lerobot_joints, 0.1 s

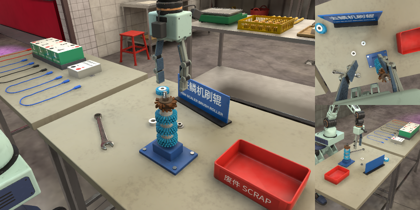R joints 17 20 -5 92 2 68 -22, 493 -173 194, 0 1 -100, 0 -100 -1, 74. Torso joints 272. Base. Camera 27 -593 468, 60 63 -49, 70 -72 -6
{"j1.pos": 16.6, "j2.pos": 20.4, "j3.pos": -5.1, "j4.pos": 91.7, "j5.pos": 2.2, "j6.pos": 68.2, "j7.pos": -22.5, "grip.pos": 54, "t1.pos": 272.5, "forward.pos": 0.0, "left.pos": 0.0, "turn_left.pos": 0.0}

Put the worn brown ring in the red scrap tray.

{"j1.pos": 19.7, "j2.pos": 16.3, "j3.pos": -6.4, "j4.pos": 91.8, "j5.pos": 2.0, "j6.pos": 72.2, "j7.pos": -26.6, "grip.pos": 54, "t1.pos": 272.5, "forward.pos": -0.1, "left.pos": 0.0, "turn_left.pos": 0.0}
